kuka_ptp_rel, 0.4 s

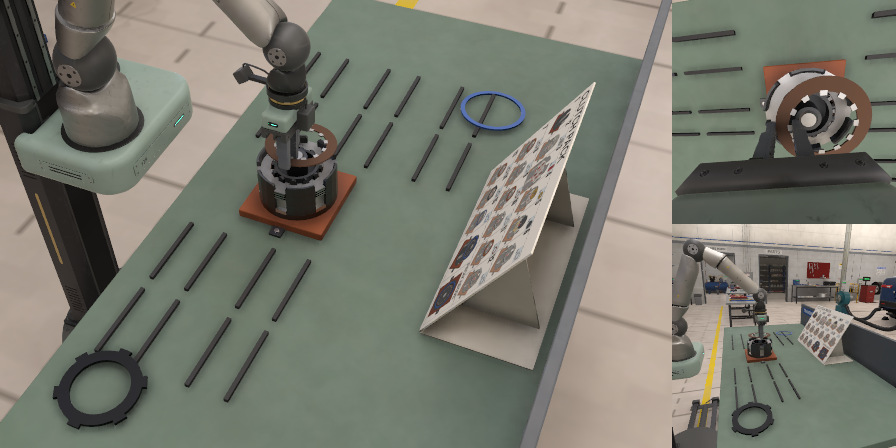R joints -2 15 -5 116 -5 49 1, 472 -34 139, -1 -8 -100, 0 100 -8, 23. Torso joints 520. Base. Camera 1011 -1057 1178, -28 63 -73, 92 39 -1

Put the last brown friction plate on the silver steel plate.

PTP_REL {A1 1.12, A2 0.03, A3 -0.80, A4 0.64, A5 -0.29, A6 -0.97, A7 -1.16}
GRIP(14.5)
